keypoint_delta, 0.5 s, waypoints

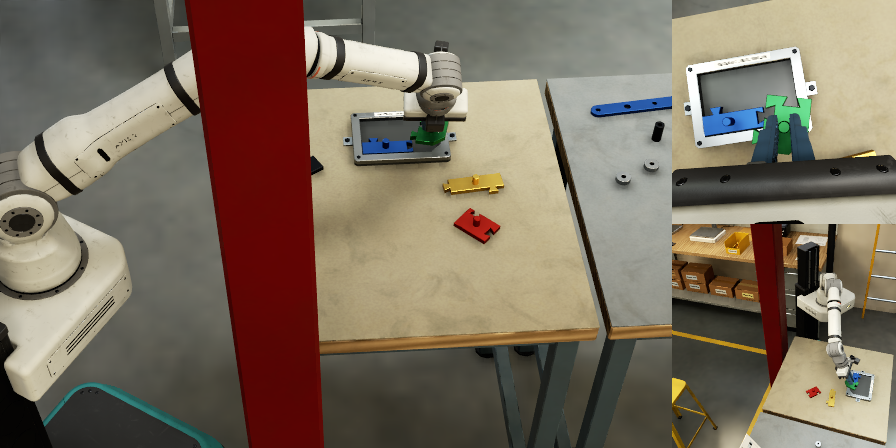R 154 1429 1525, 1 89 45, 100 1 -3, 12. Base. Camera 1517, -1 75 67, 100 2 0

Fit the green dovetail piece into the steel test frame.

R507529532484500492459500502 B500500500
